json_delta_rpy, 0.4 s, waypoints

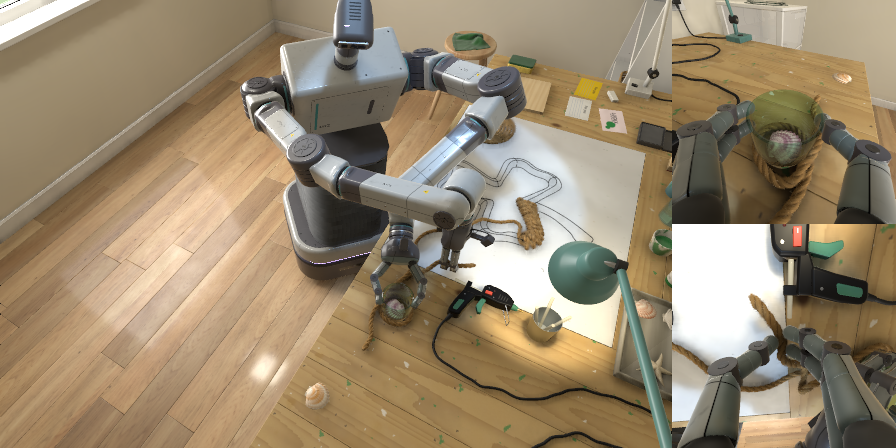R 760 101 63, 10 3 -99, 71 -71 5, 6, tips 0 -15 147, 12 7 148, -12 9 148. L 819 -63 59, 87 -35 -34, -37 -93 0, 66, tips 0 43 145, 12 -40 146, -12 -40 147. Camera 1262 -301 945, -62 14 -77, 26 96 -4

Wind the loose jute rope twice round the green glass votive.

{"right": {"position": {"x": -2.0, "y": 14.6, "z": 7.1}, "rotation": {"roll": 3.6, "pitch": -0.3, "yaw": 3.8}, "grip": 0.00, "thumb": {"thumb_x": 0.0, "thumb_y": 8.0, "thumb_z": -3.0}, "index": {"index_x": 0.0, "index_y": -5.8, "index_z": -2.5}, "middle": {"middle_x": 0.0, "middle_y": -6.3, "middle_z": -2.1}}, "left": {"position": {"x": -0.1, "y": 0.1, "z": 0.1}, "grip": 0.40, "thumb": {"thumb_x": 0.0, "thumb_y": -16.5, "thumb_z": -2.0}, "index": {"index_x": 0.0, "index_y": 13.8, "index_z": -1.2}, "middle": {"middle_x": 0.0, "middle_y": 13.9, "middle_z": -2.0}}}
